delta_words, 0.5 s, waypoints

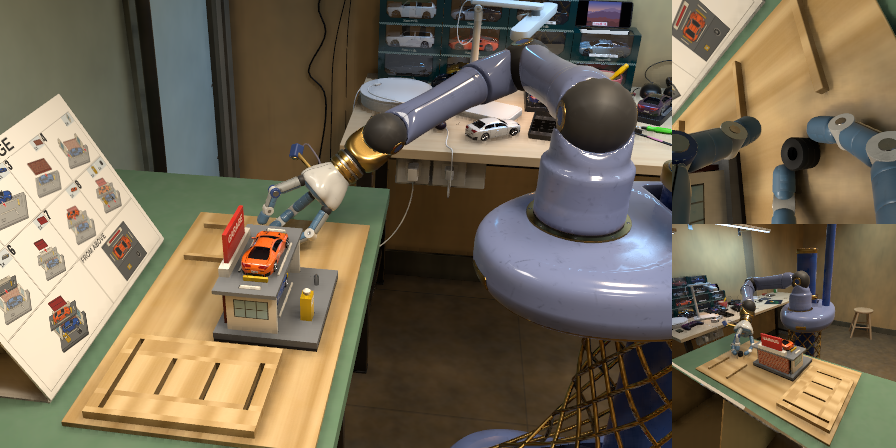R -105 649 1152, -76 58 -29, 54 82 21, 39, tips 0 -27 147, 24 14 147, -24 14 147. Base. Camera 684, 0 49 87, 100 0 0

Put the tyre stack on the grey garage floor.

R close 14t500506500i494497500m506497500 B500500500
